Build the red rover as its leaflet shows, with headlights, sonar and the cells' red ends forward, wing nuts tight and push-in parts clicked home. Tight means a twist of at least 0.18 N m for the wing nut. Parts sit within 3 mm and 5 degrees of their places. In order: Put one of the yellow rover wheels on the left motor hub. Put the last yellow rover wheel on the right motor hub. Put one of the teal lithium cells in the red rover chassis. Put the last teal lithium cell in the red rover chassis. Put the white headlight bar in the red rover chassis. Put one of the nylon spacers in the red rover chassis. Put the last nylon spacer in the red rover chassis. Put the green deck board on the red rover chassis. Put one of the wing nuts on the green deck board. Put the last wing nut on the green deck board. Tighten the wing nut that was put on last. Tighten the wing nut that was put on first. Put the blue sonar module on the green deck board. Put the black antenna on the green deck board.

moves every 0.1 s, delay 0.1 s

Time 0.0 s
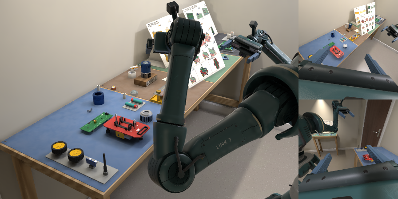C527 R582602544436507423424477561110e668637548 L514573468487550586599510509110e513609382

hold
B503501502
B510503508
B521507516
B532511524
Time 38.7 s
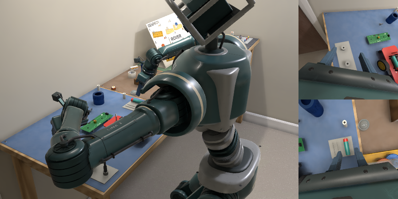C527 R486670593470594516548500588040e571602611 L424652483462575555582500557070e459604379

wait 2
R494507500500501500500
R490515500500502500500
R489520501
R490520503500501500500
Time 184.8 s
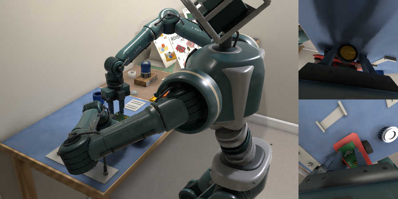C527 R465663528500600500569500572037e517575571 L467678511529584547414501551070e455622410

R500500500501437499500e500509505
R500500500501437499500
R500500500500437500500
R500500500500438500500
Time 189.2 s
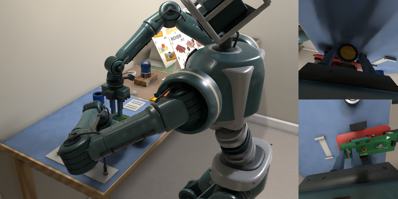C527 R465662528500600501586501449028e518567563 L467678511528584547414501551070e455622410

hold
hold
R501501500500487500500
R500501500500463499500
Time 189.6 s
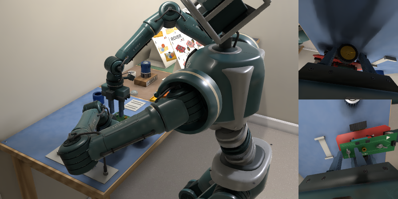C527 R465663528500600500586500450037e517567563 L467678511529584547414501551070e455622410

R500501501500445499500
R500500500500438500500
R500500500501437500500
R500500500501438500500
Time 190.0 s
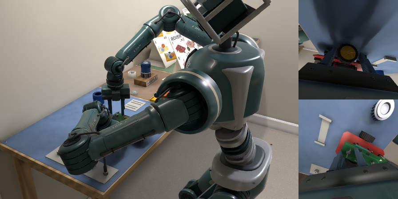C527 R465663528500600500597500524037e517571568 L467678511529584547414501551070e455622410

R500500500501438499500
R500501500501437499500
R500500500501437499500
R500500500500438499500
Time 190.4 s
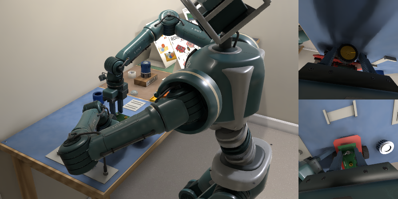C527 R465663529500600501541499591037e517577572 L467678511529584547414501551070e455622410

R500500500500438499500e501508506
R499500500500438500500
R500500500500437500500
R500501500501437499500
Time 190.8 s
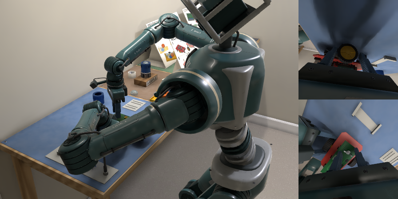C527 R465663528500600500455500589037e518581575 L467678511528584547414501551070e455622410

R500501500501451499500
R500500500500475500500
hold
R500500500500499500500
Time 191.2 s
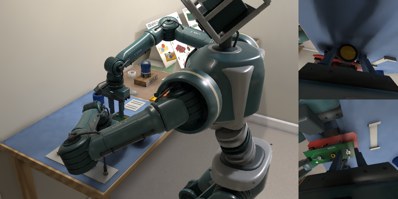C527 R465663529500600500414500552037e518584576 L467678511529584547414501551070e455622410

hold
hold
R500500500500501500463
hold
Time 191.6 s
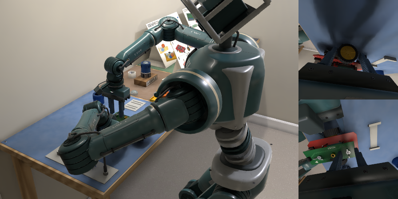C527 R465663528500600500414500551037e518584576 L467678511529584547414501551070e455622410

hold
hold
hold
hold
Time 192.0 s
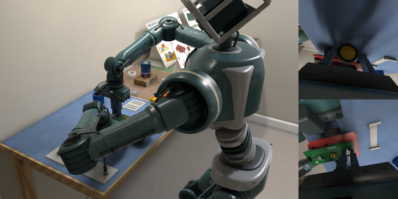C527 R465663528500600500414500552012e518584576 L467678511529584547414501551070e455622410

R500500500500513500500
R500500500499537501500e500492497
R500499500499555501500
R500499500500562501500
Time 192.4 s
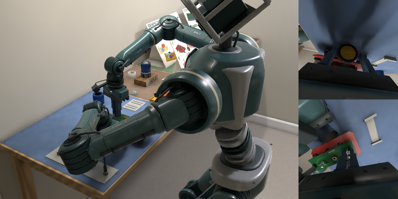C527 R465663528500600500436500577011e518583576 L467678511529584547414501551070e455622410

R500499500500563500500
R500499500499563501500
R500499500499562501500
R500499500500563501500e499487491
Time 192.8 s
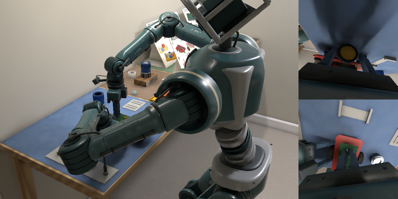C527 R465663529500600500520500598011e518579574 L467678511529584547414501551070e455622410

R500499500500563501500
R500499500500562501500
R500499500499562501500
R500499500499563501500e499486489
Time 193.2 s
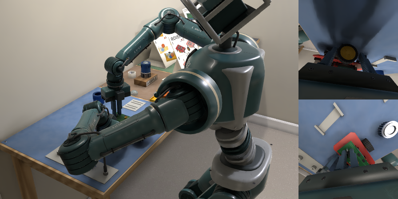C527 R465663528500600501589500545011e517574570 L467678511529584547414501551070e455622410

R500499500499563501500
R500499500500562501500
R500500500500549500500
R500500500500526500500
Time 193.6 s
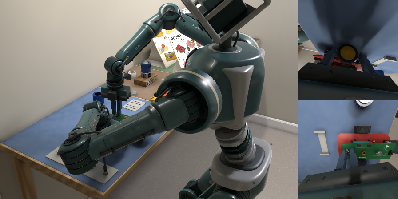C527 R465663528500600500592500460011e517569566 L467678511529584547414501551070e455622410

hold
R500499500
hold
R500499500500500501526
hold
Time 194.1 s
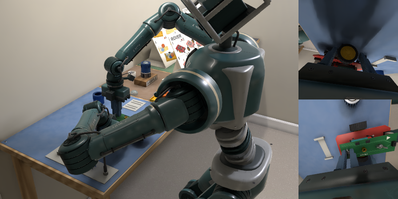C527 R465663528501600500586500448011e517568564 L467678511529584547414501551070e455622410

hold
hold
hold
hold
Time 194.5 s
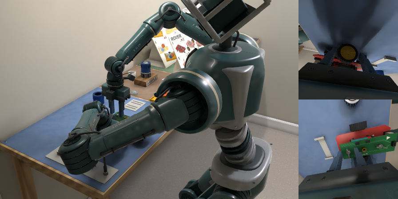C527 R465663528500600500586500448037e517568564 L467678511529584547414501551070e455622410

R500500500500486499500
R500501500501462499500
R500501500500445499500
R500501500500439499500
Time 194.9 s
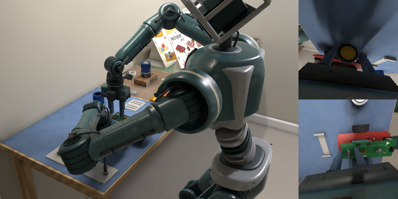C527 R465663528500600501595500470037e517569566 L467678511529584547414501551070e455622410

R499500500500438500500
R499500500501437500500
R500500500501437500500
R500500500501438499500
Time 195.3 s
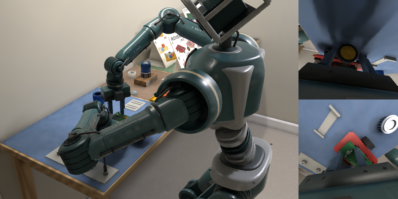C527 R465663529500600500583500555037e517575571 L467678511529584547414501551070e455622410

R500500500500437499500
R500501499500437499500e501508505
R500500500500437500500
R500500500501438500500
